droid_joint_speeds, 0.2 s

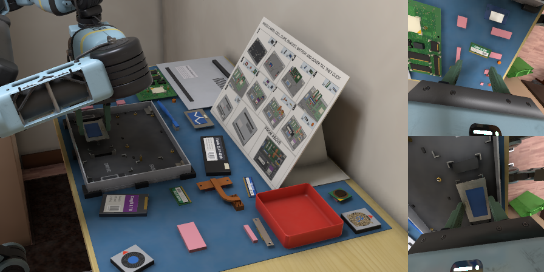R joints 136 4 -102 107 -79 75 10, 376 52 47, 0 0 -100, -100 -1 0, 55. L joints 128 69 -87 122 -84 97 -36, 427 328 98, 0 1 -100, -100 -1 0, 61. Torso joints 341. Base. Camera 223 -1200 734, 29 82 -50, 94 -33 1

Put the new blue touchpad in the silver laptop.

[-0.08, -0.02, -0.10, 0.01, -0.15, -0.07, 0.04, 0.54, 0.00, 0.00, 0.00, 0.00, 0.00, 0.00, 0.00, 0.44, 0.000, 0.000, 0.000, 0.00]
